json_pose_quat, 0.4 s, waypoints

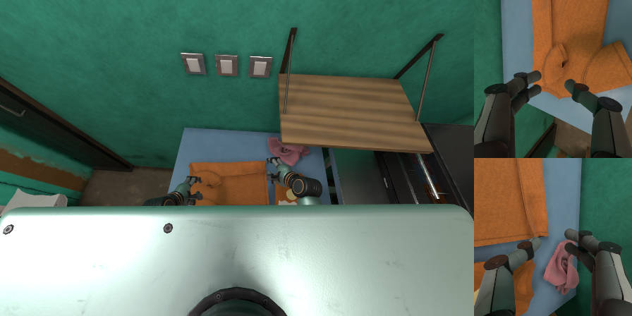R 385 -153 179, 60 31 -74, 78 0 63, 34, tips 0 -26 145, 12 25 146, -12 25 147. L 295 170 180, 50 -24 -84, -86 0 -51, 34, tips 0 26 145, 12 -25 147, -12 -25 147. Base. Head 0 65. Camera 111 -1 866, 43 0 -90, -1 -100 0
{"right": {"position": [0.385, -0.153, 0.179], "rotation": [0.129, 0.620, 0.696, 0.339], "gripper": 0.034, "thumb": [0.000, -0.026, 0.145], "index": [0.012, 0.025, 0.146], "middle": [-0.012, 0.025, 0.147]}, "left": {"position": [0.295, 0.170, 0.180], "rotation": [0.106, -0.653, 0.701, -0.266], "gripper": 0.034, "thumb": [0.000, 0.026, 0.145], "index": [0.012, -0.025, 0.147], "middle": [-0.012, -0.025, 0.147]}, "base": [0.000, 0.000, 0.000], "head": [-0.007, 1.130]}

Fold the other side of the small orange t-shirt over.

{"right": {"position": [0.298, -0.152, 0.091], "rotation": [-0.008, 0.690, 0.706, 0.159]}, "left": {"position": [0.213, 0.171, 0.081], "rotation": [-0.006, -0.695, 0.708, -0.123], "middle": [-0.012, -0.026, 0.147]}}
